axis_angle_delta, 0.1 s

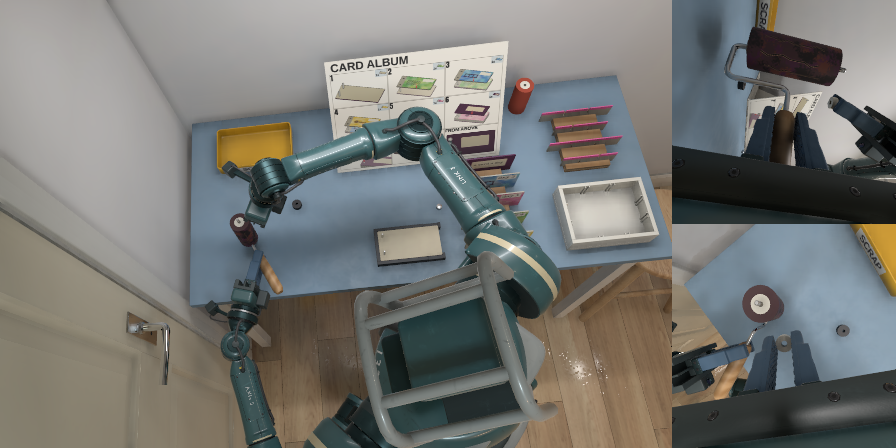R 551 -51 980, 28 13 -95, 39 -92 -1, 17. L 510 17 895, 47 -88 -2, 1 -1 100, 21. Base. Camera 37 161 2119, 29 -24 -93, -76 -64 -7

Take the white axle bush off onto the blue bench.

right position: -2.7 -2.6 -3.1; rotation: -0.47 0.40 -0.79 0.5; gripper: 0.0
left position: 0.0 0.0 0.1; rotation: -0.48 -0.87 0.13 0.2; gripper: 0.0
base: 0.0 0.0 0.0
